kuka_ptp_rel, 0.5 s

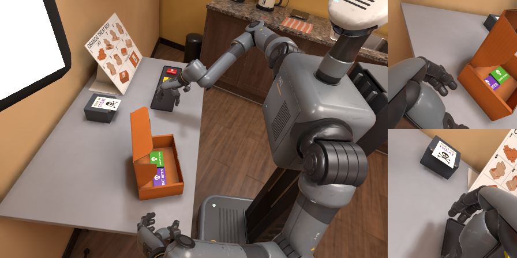R joints 19 85 -51 130 24 -59 85, 499 -292 109, 1 0 -100, 97 -22 1, 69, tips 17 4 123, 27 89 125, 6 90 125, -16 90 121. L joints -5 21 21 117 73 -99 20, 427 278 127, -33 -74 -59, -94 18 29, 60, tips 17 -8 124, 27 -85 125, 6 -85 124, -16 -85 121. Torso joints 712. Base. Camera 400 525 804, -4 -69 -73, -99 -7 12

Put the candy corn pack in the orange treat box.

R: PTP_REL {A1 -1.72, A2 1.13, A3 3.18, A4 -11.01, A5 5.77, A6 -6.57, A7 14.69}
R: GRIP(69.2)
L: PTP_REL {A1 -0.05, A2 -0.03, A3 -0.03, A4 -0.04, A5 -0.05, A6 0.06, A7 -0.10}
L: GRIP(60.0)
